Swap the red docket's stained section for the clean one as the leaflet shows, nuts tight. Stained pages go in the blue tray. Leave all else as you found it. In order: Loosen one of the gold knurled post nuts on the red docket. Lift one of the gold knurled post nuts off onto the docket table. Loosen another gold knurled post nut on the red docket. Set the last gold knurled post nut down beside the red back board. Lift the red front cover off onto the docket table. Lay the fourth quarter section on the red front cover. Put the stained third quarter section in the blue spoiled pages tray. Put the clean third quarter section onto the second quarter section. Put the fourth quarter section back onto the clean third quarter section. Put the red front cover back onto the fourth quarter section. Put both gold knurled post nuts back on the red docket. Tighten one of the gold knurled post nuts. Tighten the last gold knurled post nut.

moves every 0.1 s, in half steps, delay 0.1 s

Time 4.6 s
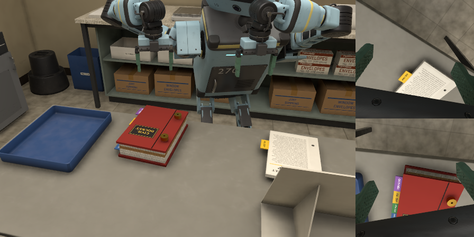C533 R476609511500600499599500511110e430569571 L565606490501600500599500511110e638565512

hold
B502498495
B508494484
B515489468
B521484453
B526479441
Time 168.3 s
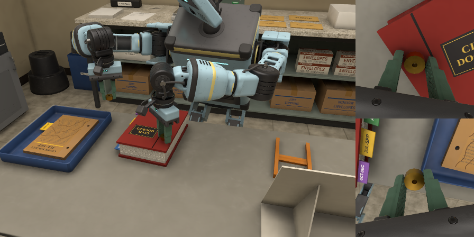C533 R435624482500600500403500477025e399593546 L487640440500600500431500573034e562596454

L500500500500394500500
L500500500500394500500e504496501
L500500500500394500500
L500500500500394500500
L500502500503396500500e500500500
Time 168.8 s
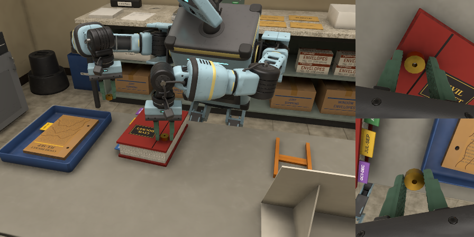C533 R435624482500600500403500477025e399593546 L487640440500600500402500481034e563595454

L500500500502396501500
L500500500500394500500
L499498502501394498500e500490503
L499500502501394498500
L500500500500394500500
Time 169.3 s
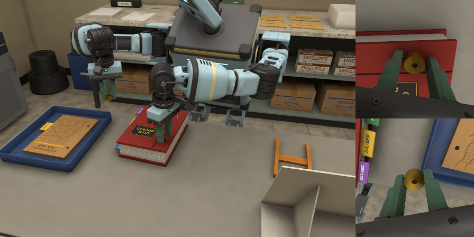C533 R435624482500600500403500477025e399593546 L487640441500600500454500411034e563594454

L500502500500394500500
L501498498500396500500e503496500
L500500500500396500500
L500500500500394500500e500496500
L500500500503394500500
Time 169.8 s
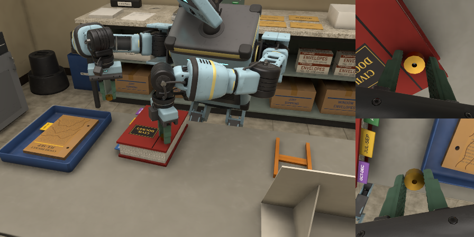C533 R435624482500600500403500477025e399593546 L487640440500600500550500413034e563594454

L500500500502394501500e500490500
L500500500500394500500
L500498500500394500500
L500500500500396500500
L500500500500410500466e500496500
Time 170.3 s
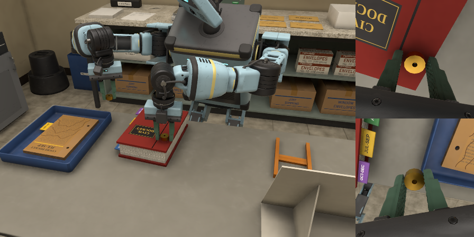C533 R435624482500600500403500477025e399593546 L487640440500600500600500496034e563592454

L500500500500484500500
L500500500500562500500
L500500500500598500500e500500500
L500500500500606500500
L500500500500606500500
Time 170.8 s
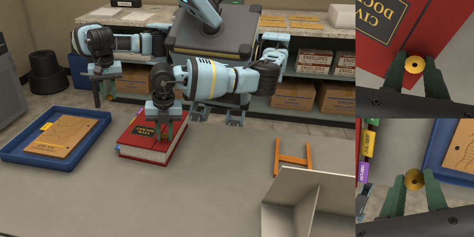C533 R435624482500600500403500477025e399593546 L487640440500600500600500491025e563592454

L500500500500606500500
L500500500500606500500e500502500
L500500500500606500500
L500500500500606500500
L500500500500606500500e500502500
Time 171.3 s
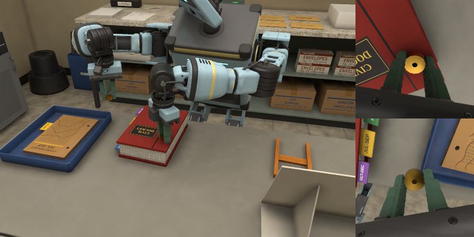C533 R435624482500600500403500477025e399593546 L487640440500600500545500411025e563594454

L500500500500606500500
L500500500500606500500e504502501
L500500500499606502500
L500500500499606502500
L500500500500606500500e502498501
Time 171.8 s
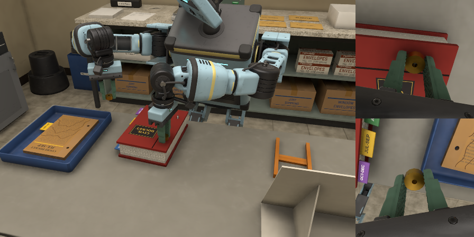C533 R435624482500600500403500477025e399593546 L487640441500600500449500414025e563595454

L500500500500606500500
L500500500499606502500
L500500500499602502500
L500500500499578502500
L500500500500468500500
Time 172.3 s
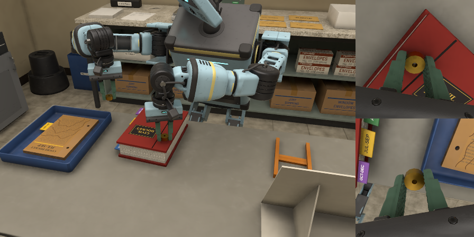C533 R435624482500600500403500477025e399593546 L487640441500600500400500501025e563596454

Le497498500
R500500500
hold
hold
L500500500500496500518
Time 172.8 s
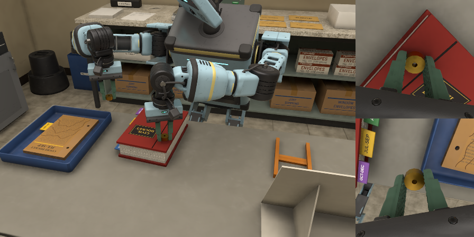C533 R435624482500600500403500477025e399593546 L487640441500600500402500481024e562596454

hold
hold
hold
L500492500500500500505
L500478500
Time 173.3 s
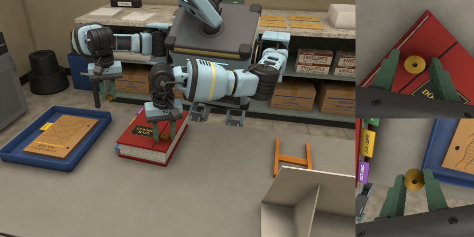C533 R435624482500600500403500477025e399593546 L487640441500600500402500480047e562596454

L510464500500500500504
L526452499
R500500500500496500500 L548450496500500500505e545474486
R503500500500486500500 L575464496e573482479
R511500498500478500500 L594476495500500500505e592492477
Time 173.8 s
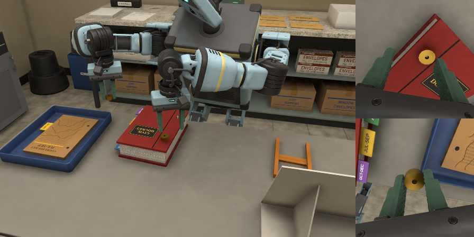C533 R435624482500600500404500473025e399593546 L497629440500600500402500480056e572590451

R525504496500476500500 L601484495e600488483
R545506496500476500500 L602484494501500498505e603474492
R569510494500476500500 L604486495e604484498
R586512492500476500500 L604486495502500501504e603496502
R592514491501476498500 L605486493
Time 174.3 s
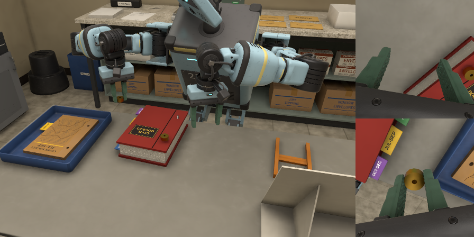C533 R448626481499600500411499453025e401593540 L522625438500600500402500480070e594587449

R594514491501476498500 L602484494501500498505
R594514491500476500500e540494437 L596486495e587492520
R594514491500476500500e546492439 L582490497501500498505e576480525
R596512492498476499500 L560492497e554484521
R592514491500476500500 L536494499e532500511
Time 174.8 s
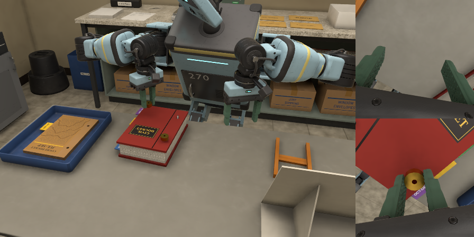C533 R474630478499600500425500434025e411592523 L548621437500600500402500480080e619585453

R587514490500476500500 Le512502504
R576512492501476498500
R554508495500476497500
R530504497498480499500
R513500500
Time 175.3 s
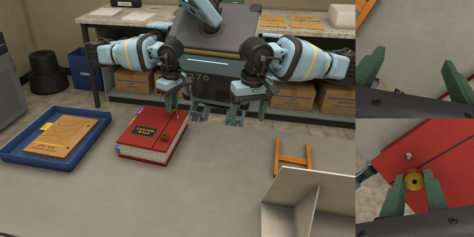C533 R493633476500600500441500419025e424593509 L551621436500600501402500480080e623585454

hold
R500500500
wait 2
R508500493
R518502486
R521506486
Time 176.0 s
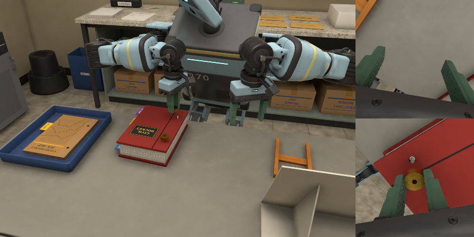C533 R495633475500600500443500418025e426593508 L550621436500600500402500480080e623585454

R516508489
R506508495
R500508500 L500500500
R496510502
R496512502
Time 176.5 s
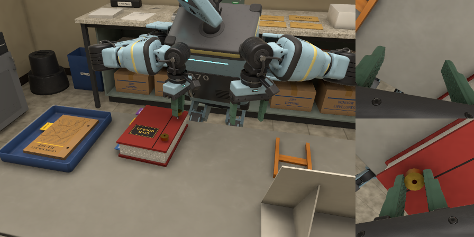C533 R498635473500600500443500418025e429594505 L550621436500600500402500480080e623585454

R499512502
R500512500
hold
hold
hold
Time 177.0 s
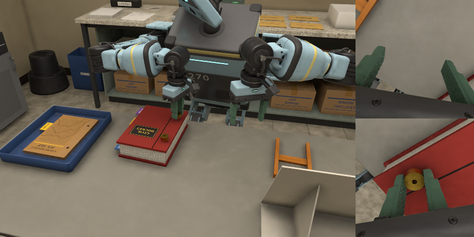C533 R498638473500600500443500418025e429595506 L551621436500600500402500480080e623585454

hold
R500502500500544500500e499492502
R500502500500590500500
R498502499500608500500e502488501
R498502499500610500500
R498502499502610501500e502484501
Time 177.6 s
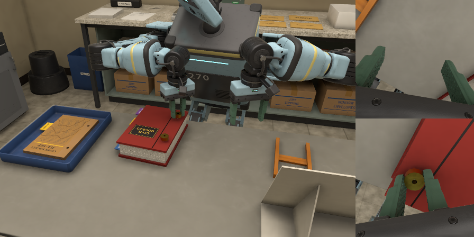C533 R498638473500600500405500468025e428594506 L551621436500600500402500480080e623585454

R498502499502610501500
R497502498499610502500
R497502498499610502500e499482504
R497502498500610503500
R496502499500610503500
